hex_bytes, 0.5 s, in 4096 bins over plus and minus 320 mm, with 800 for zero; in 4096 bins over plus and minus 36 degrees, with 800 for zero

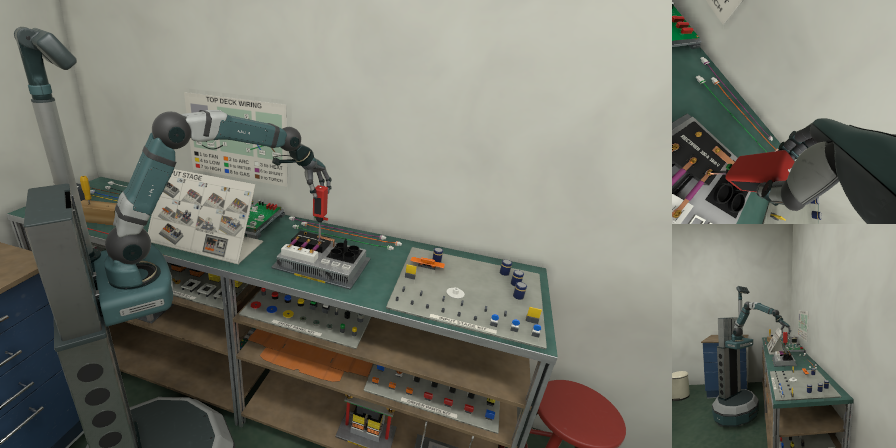R -28 582 1384, 28 94 -20, 52 3 86, 37, tips 23 18 124, 25 69 126, 6 71 125. Base. Camera 867, 2 45 89, 100 -4 0

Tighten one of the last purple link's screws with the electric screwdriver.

8017FF806800800800C43800800800800800800800800800800800800
